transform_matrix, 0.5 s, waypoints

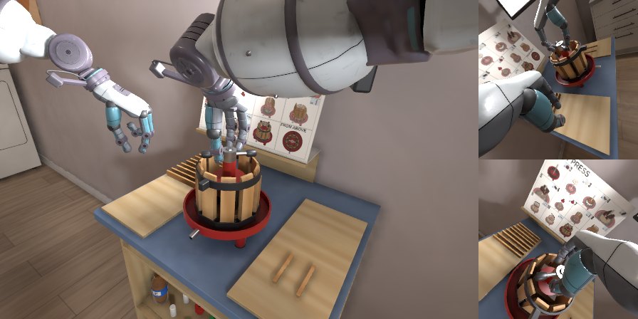R 698 121 218, 1 0 -100, 97 22 1, 44, tips 22 26 153, 30 90 155, 6 90 155. L 612 367 175, 0 -1 -100, -69 72 -1, 6, tips 21 -39 153, 23 -77 155, 9 -54 93. Base. Camera 273 -244 489, 70 54 -47, 63 -78 5
right matrix: -0.223 0.975 0.006 0.698 0.975 0.223 -0.002 0.121 -0.003 0.006 -1.000 0.218; gripper: 0.044; thumb: 0.022 0.026 0.153; index: 0.030 0.090 0.155; middle: 0.006 0.090 0.155
left matrix: -0.723 -0.691 0.000 0.612 -0.691 0.723 -0.007 0.367 0.005 -0.005 -1.000 0.175; gripper: 0.006; thumb: 0.021 -0.039 0.153; index: 0.023 -0.077 0.155; middle: 0.009 -0.054 0.093
base: 0.000 0.000 0.000

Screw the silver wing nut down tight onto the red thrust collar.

right matrix: -0.234 0.972 0.006 0.698 0.972 0.234 -0.001 0.121 -0.003 0.006 -1.000 0.218; gripper: 0.033; thumb: 0.022 0.032 0.153; index: 0.030 0.083 0.155; middle: 0.006 0.082 0.155
left matrix: -0.724 -0.690 0.000 0.612 -0.690 0.724 -0.009 0.368 0.006 -0.006 -1.000 0.175; middle: 0.009 -0.055 0.093
